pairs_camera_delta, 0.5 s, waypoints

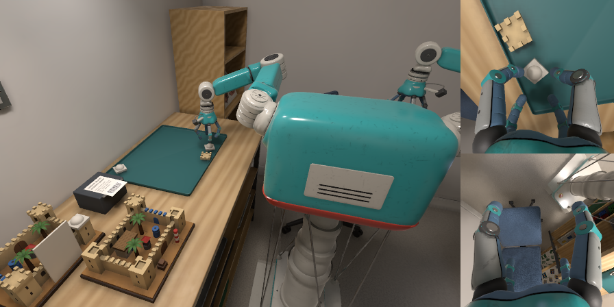R 648 -151 930, -1 84 54, -96 -16 22, 126, tips 0 -73 123, 72 0 123, 0 72 123, -72 0 123. L -103 -80 1150, -1 84 54, -97 12 -21, 58, tips 0 35 123, 36 0 123, 0 -36 123, -35 0 123. Base. Camera 632, 1 -84 -54

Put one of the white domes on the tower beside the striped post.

R: position x=+0 y=+0 z=+0 | L: position x=-1 y=+44 z=+29 rotation rx=+0.1 ry=+0.0 rz=+0.1 grip=-7 thumb thumb_x=+0 thumb_y=-4 thumb_z=+0 index index_x=-5 index_y=+0 index_z=+0 middle middle_x=+0 middle_y=+5 middle_z=+0 ring ring_x=+4 ring_y=+0 ring_z=+0 | base forward=+0 left=+0 turn_left=+0.0
